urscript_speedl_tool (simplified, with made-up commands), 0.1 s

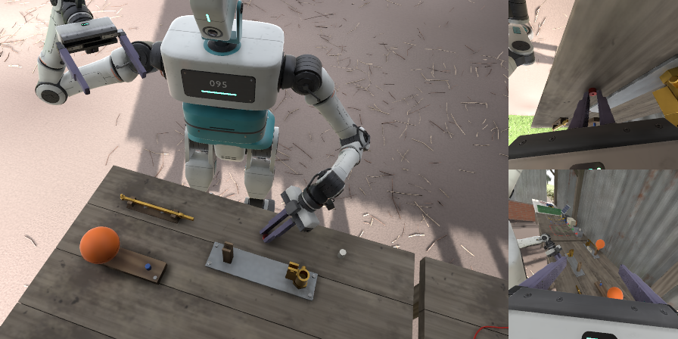R -315 544 647, 55 32 -77, -78 -13 -61, 128. L 74 950 434, -63 73 -26, 38 0 -92, 18. Base. Camera 972, 3 81 58, 100 -4 0

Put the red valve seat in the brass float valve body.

right: speedl(in_tool([0.000, 0.000, 0.000, 0.00, 0.00, 0.00]), a=5)
right: rq_move(0)
left: speedl(in_tool([-0.061, 0.013, -0.100, 0.06, -0.01, 0.07]), a=5)
left: rq_move(230)
set_base([0.000, 0.000, 0.00])
